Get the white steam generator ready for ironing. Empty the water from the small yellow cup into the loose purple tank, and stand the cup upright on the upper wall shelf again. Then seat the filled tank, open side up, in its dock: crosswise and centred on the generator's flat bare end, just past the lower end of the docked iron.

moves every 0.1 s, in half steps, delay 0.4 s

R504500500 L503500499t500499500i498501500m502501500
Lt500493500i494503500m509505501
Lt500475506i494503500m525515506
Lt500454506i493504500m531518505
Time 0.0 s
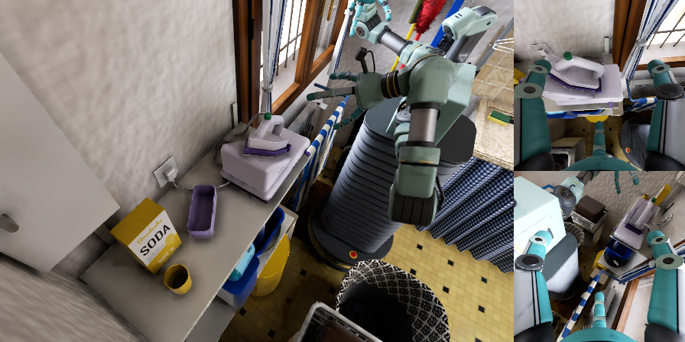C552 R600598504484553417409524533142t500418647i571541647m429541647e634631570 L552609398431559542528468590142t500582647i571459647m429459647e591626325

Lt500454503i494504500m531518502
Lt500467498m531518497
Lt500481495m525514495
Lt500489495m516509496
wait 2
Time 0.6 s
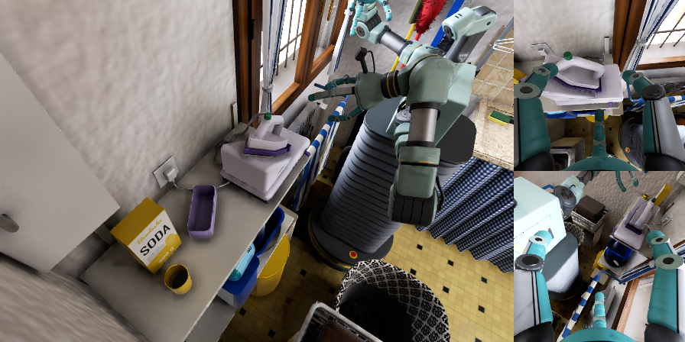C552 R600598504484553417409524533142t500418647i571541647m429541647e634630570 L552609398431559542528468590076t500530652i560465647m467481651e591626325

hold
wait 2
L506502501
hold
hold
L504500500
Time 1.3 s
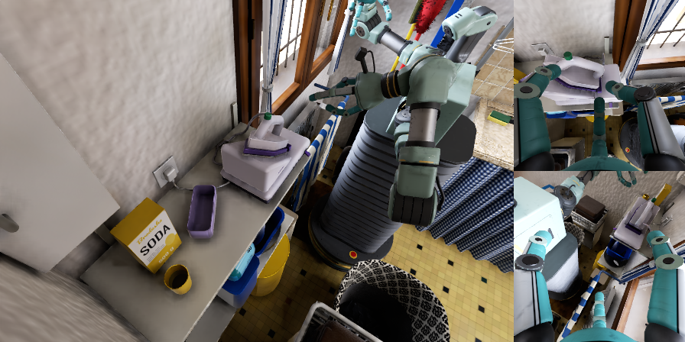C552 R600598504484553417409524533142t500418647i571541647m429541647e634630570 L552609398431559542528468590056t500519647i560466647m483490647e591626325

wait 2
L500502496502496501500
L494504489502492501500
L481510478506486501500
L471514467509480500500
L460518458512472499500e512532488
L450524446514466498500e547518478
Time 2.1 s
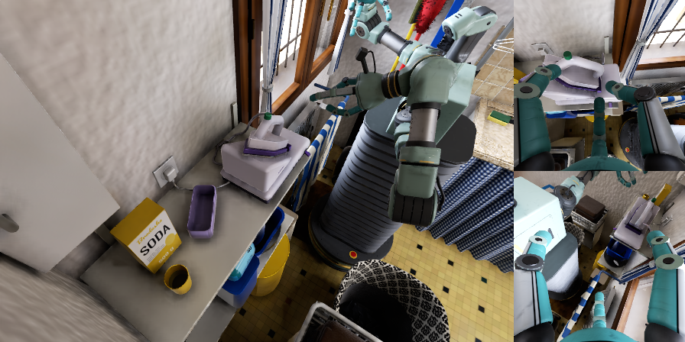C552 R600598504484553417409524533142t500418647i571541647m429541647e634630570 L552609397430559542527467591056t500519647i560466647m483490647e591626325

L440530433516460498500e566518471
L432536423519456498500e563524472
R503502499 L424542415519454498500e554524478
L419544413519454498500e542520484
L418546414516456498500e532518488
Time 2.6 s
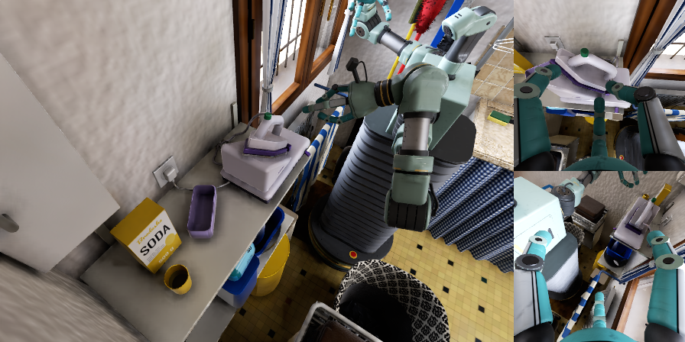C552 R600598504484553417409524533142t500418647i571541647m429541647e634630570 L543613389424556533509460591056t500519647i560466647m483490647e595632322

L418546414516456498500e519514493
L420548415516458498500e511516494
L420548415516460498500e501514498
L420550415515462500500
L420550415513464499500
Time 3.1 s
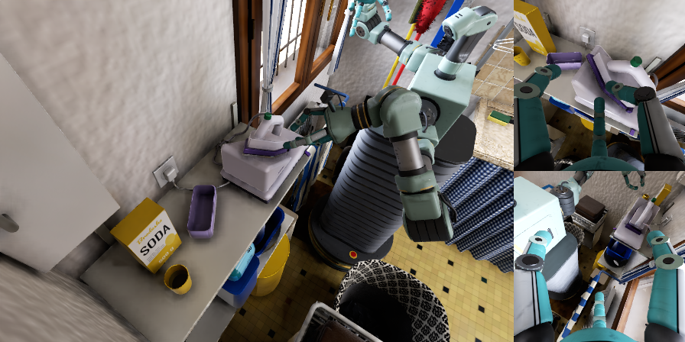C552 R600598504484553417409524533142t500418647i571541647m429541647e634631570 L523622368417555512476446581056t500519647i560466647m483490647e604636319

L420552415513466499500
L419552417512468499500
L419552417512468499500
L421554418512470499500e459506512
L421554418511470500500e454508514
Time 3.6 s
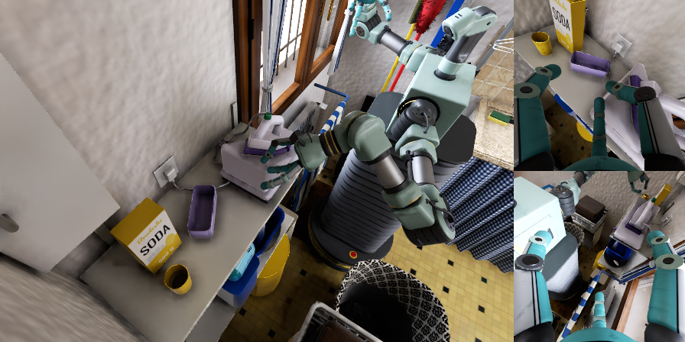C552 R600598503484553417409524533142t500418647i571541647m429541647e633631570 L507632351417555496457439566056t500519647i560466647m483490647e604638319

L421554418511472500500
L421554418511474500500
L423554419509476500500
L426550425509476500500
L432546432509478500500
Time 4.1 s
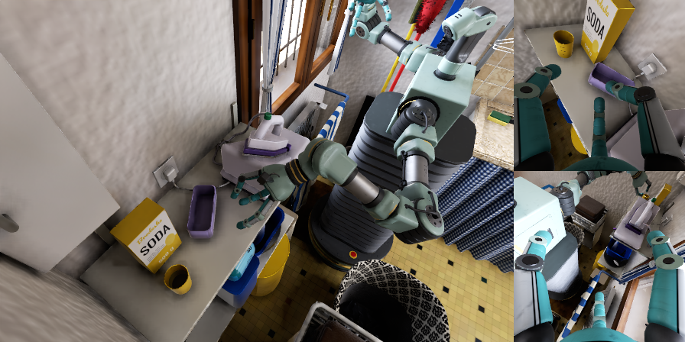C552 R600598503484553417409524533142t500418647i571541647m429541647e634631570 L489644332420557482443434548056t500519647i560466647m483490647e596640322

L444538444506482501500
L454532455504486500500
L470522469504490500500
L481514478
L492506490502496501500
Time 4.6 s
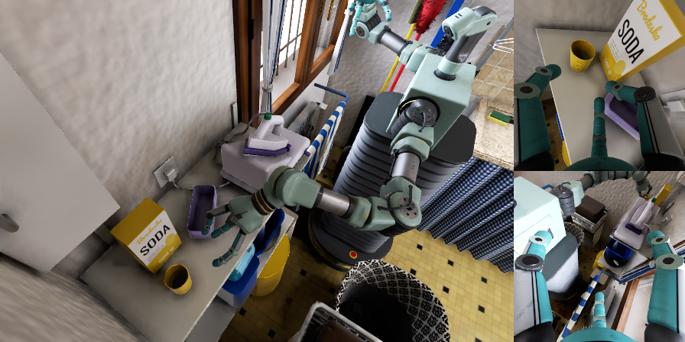C552 R600598503484553417409524533142t500418647i571541647m429541647e634631570 L472656314424559473435431532056t500519647i560466647m483490647e584639328

hold
hold
hold
hold
hold
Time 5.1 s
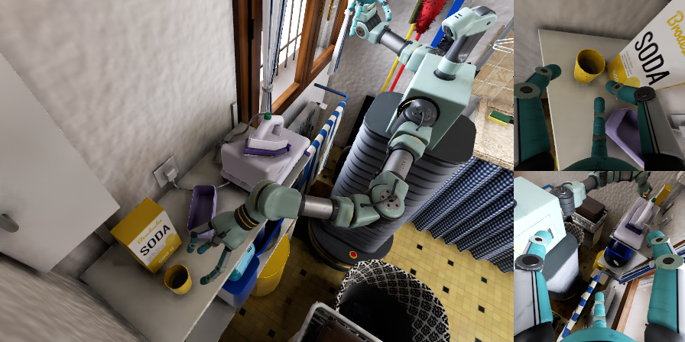C552 R600598503484553417409524533142t500418647i571541647m429541647e634631570 L466660308426560470433431526056t500519647i560466647m483490647e578639331

L502498501
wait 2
L504498502
hold
L504498502
hold
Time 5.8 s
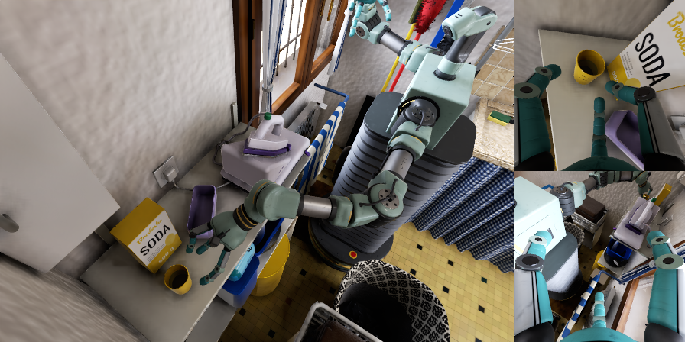C552 R600598503484553417409524533142t500418647i571541647m429541647e634631570 L466660308426560470433431526056t500519647i560466647m483490647e578639331

L500502500
L496506498
L487514494
L480522491
L470532489
L462538487
L461538484
L465536486
L473532488
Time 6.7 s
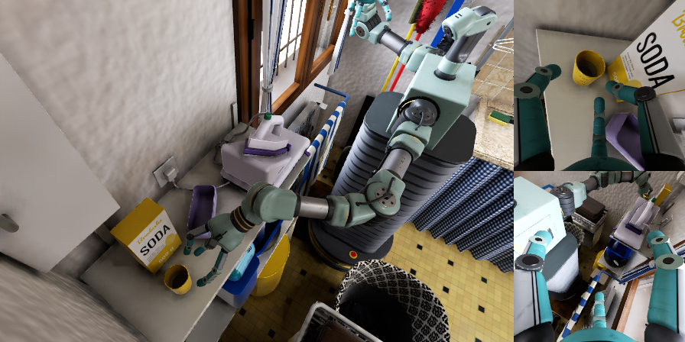C552 R600598503484553417409524533142t500418647i571541647m429541647e634631570 L463662307426560470433431526056t500519647i560466647m483490647e575639334

L476526489
L482520492
L487514494
L495510498
hold
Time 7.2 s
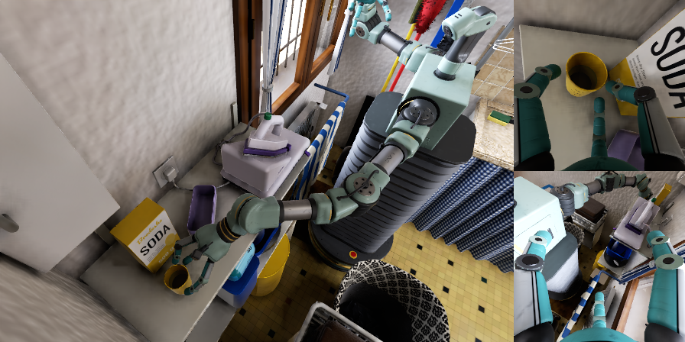C552 R600598503484553417409524533142t500418647i571541647m429541647e634631570 L455671304426560470433431526056t500519647i560466647m483490647e565640342

hold
hold
Lt500498500i496502500m502501500
Li487507502
hold
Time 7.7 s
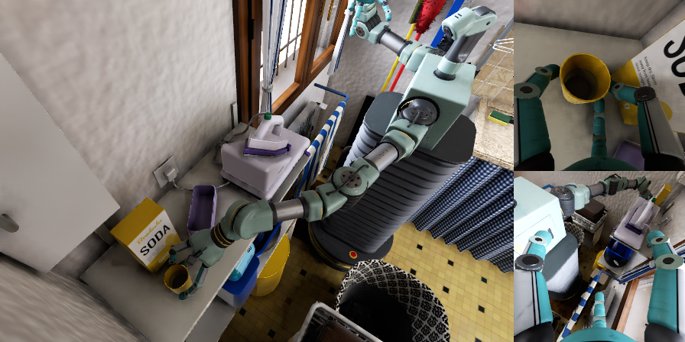C552 R600598503484553417409524533142t500418647i571541647m429541647e634631570 L452674303426560470433431526056t500519647i560466647m483490647e561640346

Li488507501
Li488507500
Lt500498499i488507500
Lt500497498i488507500m501500499
Lt500495498i488508500
Lt500493497m502499498
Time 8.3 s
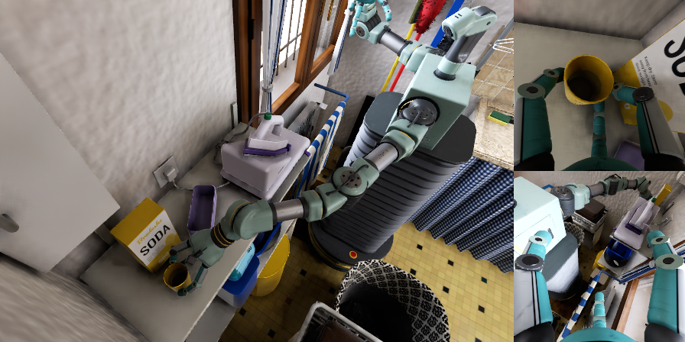C552 R600598503484553417409524533142t500418647i571541647m429541647e634631570 L452674303426560470433431526047t500518647i550471648m485491647e561640346

Lt500492497m503498498
hold
hold
L504494500
L504486502
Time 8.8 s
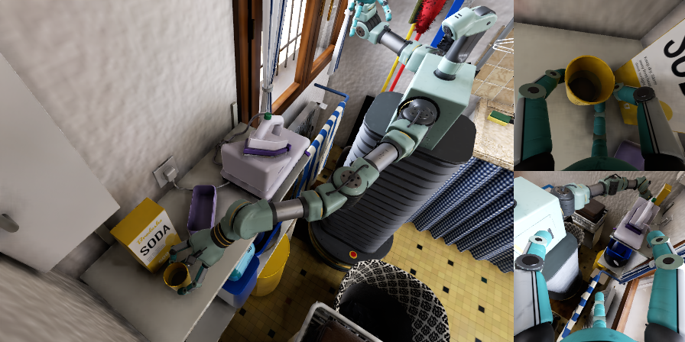C552 R600598503484553417409524533142t500418647i571541647m429541647e634631570 L452673303426560470433431526045t500518646i548472648m484491646e561640346

L506476505
L508468512
L513460525502502501500
L518456539
L524450553502504501500
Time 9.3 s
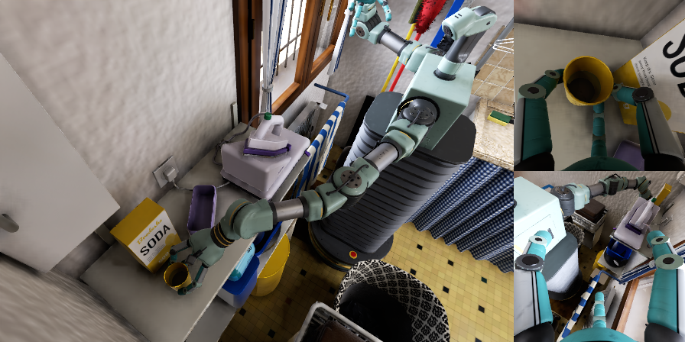C552 R600598503484553417409524533142t500418647i571541647m429541647e634631570 L452672303426560470433431526045t500516646i549470648m485490646e562640346

L527446563504506502500
L529446572506510501500
L529450581511514500500
L528458588515518500500
L526468593519522502500
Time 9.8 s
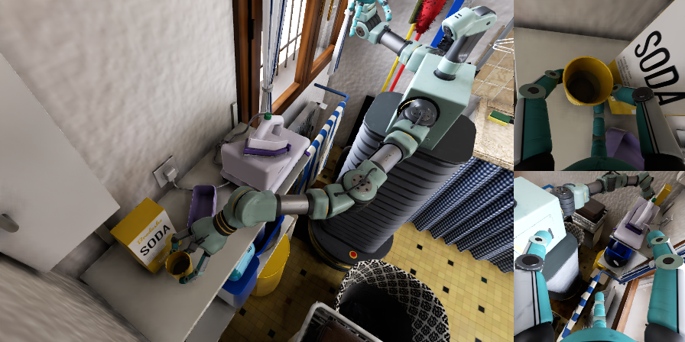C552 R600598503484553417409524533142t500418647i571541647m429541647e634631570 L455664311426560472433430527045t500516646i548470648m485490646e568638339

L524480597522526501500
L522492598523530502500
L519500594526532501500
L516504591526532501500
L514506581525530503500
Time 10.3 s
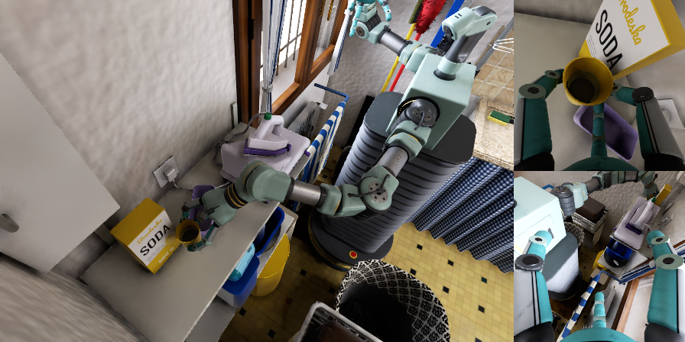C552 R600598503484553417409524533142t500418647i571541647m429541647e634631570 L460654329423562487437427527045t500516646i548470648m485490646e574638335

L512506571521526503500
L509506557517522501500
L507504547513518501500
L507502534511512500500
L507502523506508501500
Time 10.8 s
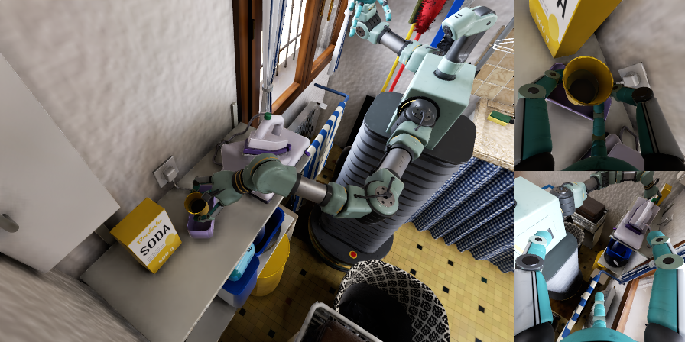C552 R600598503484553417409524533142t500418647i571541647m429541647e633631570 L463655350422561516444421527045t500516646i549470648m485490646e576638333

L506500511504504500500
hold
hold
hold
L504496506504498500500
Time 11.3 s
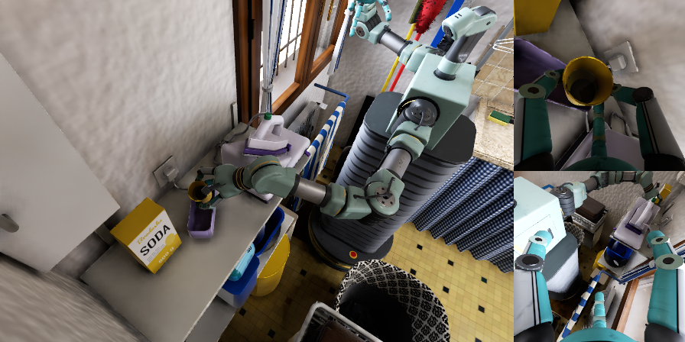C552 R600598503484553417409524533142t500418647i571541647m429541647e633631570 L464656358424558529447419526045t500516646i549470648m485490646e576638333

L504494511510494498500
L502490521520488494500
L499488526531482490500
L498486530539476487500
L497486527542474486500
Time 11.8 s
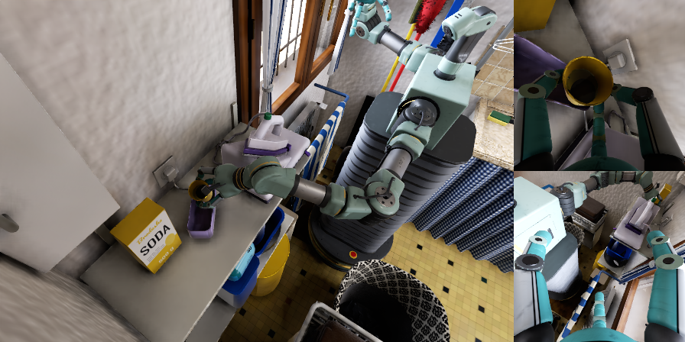C552 R600598503484553417409524533142t500418647i571541647m429541647e634631570 L464656359425558530447419524045t500516646i549470648m485490646e576638333

L496488523539476487500
L497490516534480489500
L497492512529484489500
L497492507526486490500
L496492505525486489500
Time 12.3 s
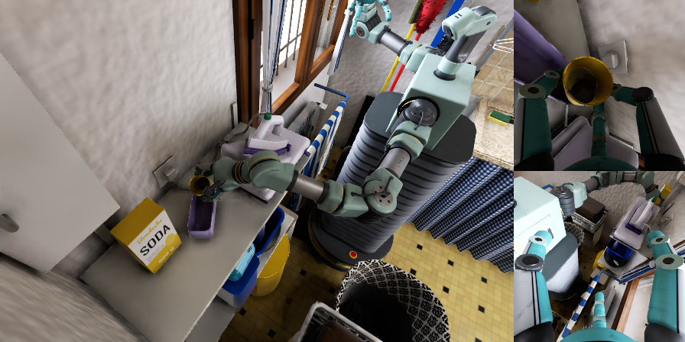C552 R600598503484553417409524533142t500418647i571541647m429541647e634631570 L463653364424557533439421495045t500516646i549470648m485490646e574638334

L497492501525486489500
L497494501525484489500
L496496498526484490500
L497498497526484490500
L496498494525486489500
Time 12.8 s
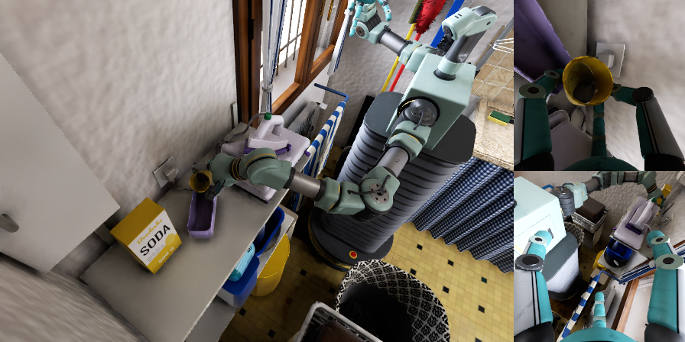C552 R600598503484553417409524533142t500418647i571541647m429541647e634631570 L461652367425556536434430471045t500516646i549470648m485490646e572638335

L496498494525486489500
L496500494525486489500
L495502491526484490500
L496504489526484490500
L496504489527484488500
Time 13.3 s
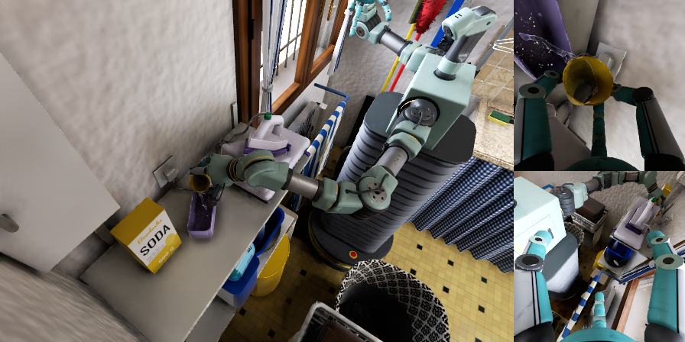C552 R600598503484553417409524533142t500418647i571541647m429541647e634631570 L460651366425555538434444451045t500516646i549470648m485490646e571638336

L496504489525486487500
L497504488525486487500
L497506488528484486500
L496506485532482484500
L494506484537478482500
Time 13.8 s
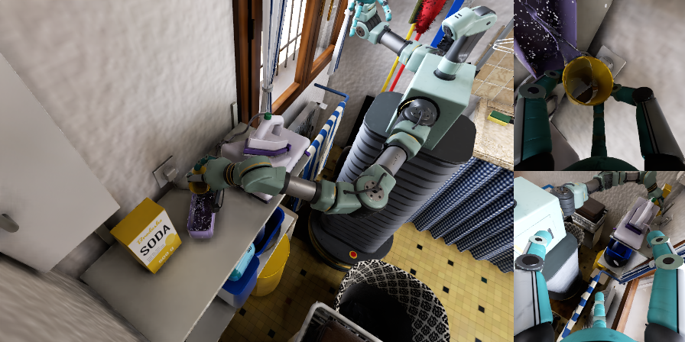C552 R600598503484553417409524533142t500418647i571541647m429541647e634631570 L458652364425553540436461434045t500516646i549471648m485490646e570638337

L492504479545476479500
L492504474549472474500
L494500475548474476500
L494498480541478477500
L498498486532484484500
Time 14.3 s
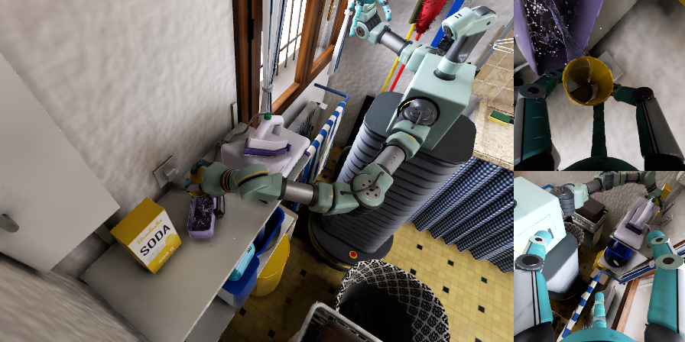C552 R600598503484553417409524533142t500418647i571541647m429541647e634631570 L456653361426552543443486419045t500516646i549471649m485490646e568638339

L500496491521488488500
hold
hold
hold
L503500499
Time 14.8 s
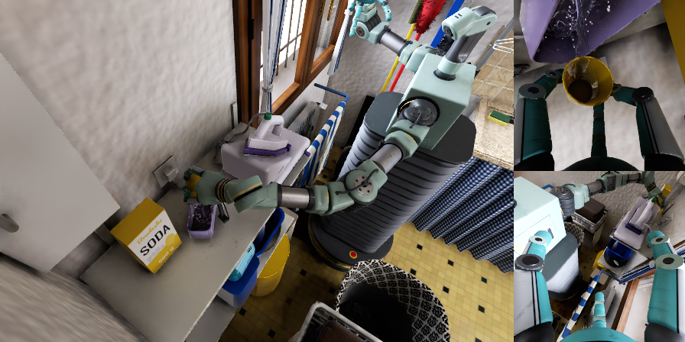C552 R600598503484553417409524533142t500418647i571541647m429541647e634631570 L454654356427550547458522412045t500516646i549471649m485490646e565638342

L503500499502500501500
hold
hold
hold
hold
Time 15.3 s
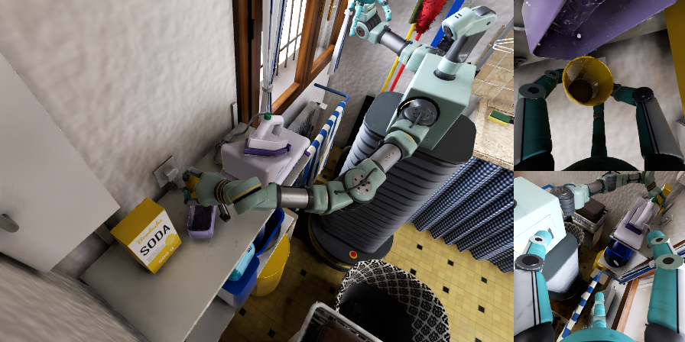C552 R600598503484553417409524533142t500418647i571541647m429541647e634631570 L454653356427550547461525412045t500516646i549471649m485490646e564638343

hold
hold
L504498500
hold
hold
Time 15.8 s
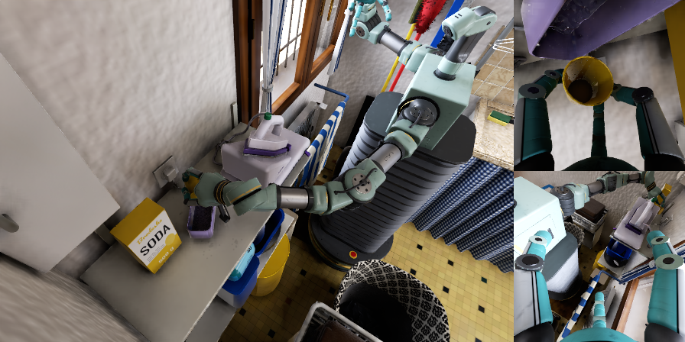C552 R600598503484553417409524533142t500418647i571541647m429541647e634631570 L454654356427550547461526412045t500516646i549471649m485490646e564638343

hold
hold
hold
hold
hold
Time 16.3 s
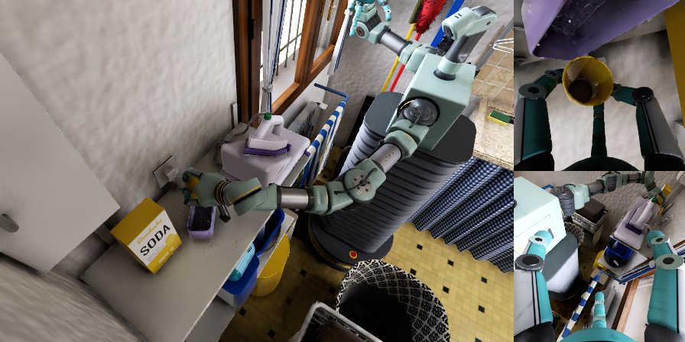C552 R600598503484553417409524533142t500418647i571541647m429541647e634631570 L454653355427550547461526412045t500516646i549471649m485490646e565638343

hold
hold
hold
hold
hold
